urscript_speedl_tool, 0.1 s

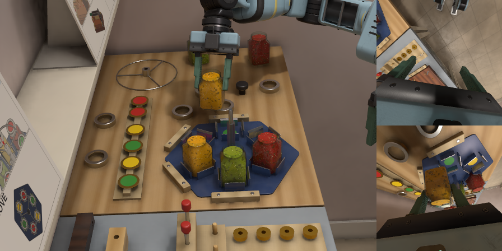R 10 682 1150, -14 81 -57, 97 1 -22, 56. L 302 553 695, 0 100 0, 67 0 -74, 110. Base. Camera 805, -4 57 82, 100 6 0

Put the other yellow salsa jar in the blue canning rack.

speedl(in_tool([-0.089, 0.213, 0.094, -0.79, 0.00, -1.06]), a=5) # right
rq_move(147) # right
speedl(in_tool([0.000, 0.000, 0.000, 0.00, 0.00, 0.00]), a=5) # left
rq_move(0) # left
set_base([0.000, 0.000, 0.00])
